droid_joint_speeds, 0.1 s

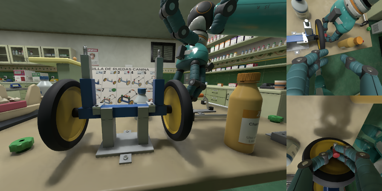R joints 84 63 -52 102 -72 94 47, 440 -151 1028, -14 28 -95, -97 -23 7, 3, tips 0 -10 144, 12 9 145, -12 12 146. L joints 120 34 -61 113 -90 80 10, 348 -128 1157, 33 -39 -86, -22 -92 33, 26, tips 0 22 145, 12 -21 146, -12 -21 146. Torso joints 467. Base. Head -8 9. Camera 198 -13 1076, 98 -14 -15, -14 -99 0

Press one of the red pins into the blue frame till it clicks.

[0.04, 0.01, 0.02, 0.00, 0.03, 0.03, 0.02, 1.00, 0.000, 0.000, 0.000, 0.000, 0.000, 0.000, 0.000, 0.000, 0.000, 0.00, 0.00, 0.00, 0.01, 0.00, 0.00, 0.01, 0.79, 0.000, 0.000, 0.000, 0.000, 0.000, 0.000, 0.000, 0.000, 0.000, 0.000, 0.000, 0.000, 0.00, 0.00, 0.00]
